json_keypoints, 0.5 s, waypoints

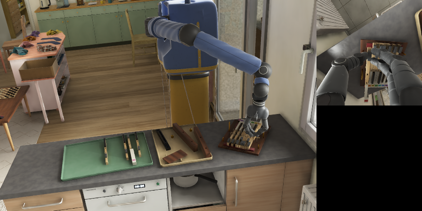R 840 259 133, -7 -5 -100, -48 -88 8, 4, tips 0 -13 176, 15 14 177, -15 14 177. Base. Camera 2379 -222 1131, -89 -1 -45, 3 100 -8
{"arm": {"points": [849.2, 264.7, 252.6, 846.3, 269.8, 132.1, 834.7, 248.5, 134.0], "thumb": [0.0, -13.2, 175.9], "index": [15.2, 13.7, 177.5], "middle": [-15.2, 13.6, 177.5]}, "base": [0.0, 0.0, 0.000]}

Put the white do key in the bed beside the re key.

{"arm": {"points": [848.5, 262.4, 229.8, 845.4, 266.1, 109.5, 835.8, 248.7, 110.8], "thumb": [0.0, 13.8, 161.9], "index": [15.2, -9.1, 166.6], "middle": [-15.2, -8.2, 167.6]}, "base": [0.0, 0.1, 0.001]}
